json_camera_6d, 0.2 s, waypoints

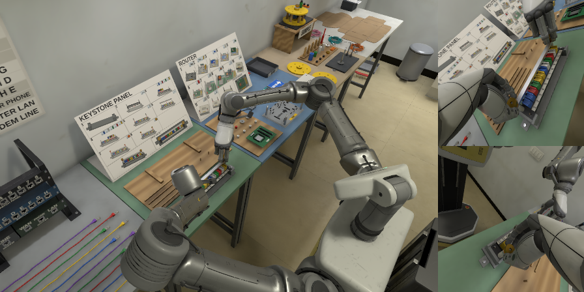R 26 43 1238, -4 70 71, -26 68 -68, 17, tips 16 34 134, 25 66 135, 7 68 135, -11 43 69. L -126 170 1104, -5 71 70, 32 67 -67, 18, tips 16 -33 134, 26 -68 135, 7 -67 135, -11 -43 70. Base. Camera 995, 5 -71 -71
{"right": {"position": [0.026, 0.043, 1.238], "rotation": [0.964, 0.214, -0.158, -0.263, 0.681, -0.684], "gripper": 0.017, "thumb": [0.016, 0.034, 0.134], "index": [0.025, 0.066, 0.135], "middle": [0.007, 0.068, 0.135], "ring": [-0.011, 0.043, 0.069]}, "left": {"position": [-0.126, 0.170, 1.104], "rotation": [0.946, -0.192, 0.261, 0.320, 0.673, -0.667], "gripper": 0.018, "thumb": [0.016, -0.033, 0.134], "index": [0.026, -0.068, 0.135], "middle": [0.007, -0.067, 0.135], "ring": [-0.011, -0.043, 0.070]}, "base": [0.000, 0.000, 0.000]}

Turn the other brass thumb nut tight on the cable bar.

{"right": {"position": [0.027, 0.042, 1.237], "rotation": [0.884, 0.356, -0.302, -0.465, 0.612, -0.640], "gripper": 0.002, "thumb": [0.017, 0.050, 0.129], "index": [0.024, 0.061, 0.133], "middle": [0.006, 0.058, 0.131], "ring": [-0.011, 0.043, 0.066]}, "left": {"position": [-0.125, 0.168, 1.103], "rotation": [0.993, -0.041, 0.111, 0.107, 0.707, -0.699], "gripper": 0.003, "thumb": [0.017, -0.049, 0.129], "index": [0.025, -0.062, 0.133], "middle": [0.006, -0.059, 0.132], "ring": [-0.011, -0.043, 0.067]}, "base": [0.000, 0.000, 0.000]}
